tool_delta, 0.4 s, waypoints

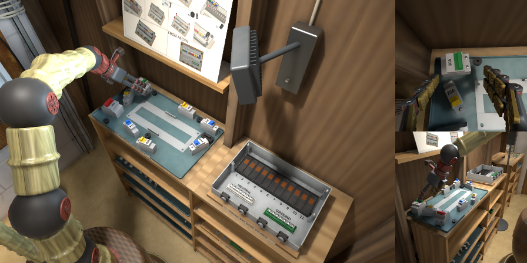R -287 816 901, 31 83 47, 81 3 -59, 87. Base. Camera 919, -1 79 61, 100 1 0

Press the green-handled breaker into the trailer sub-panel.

R502486513502501492500 B500500500
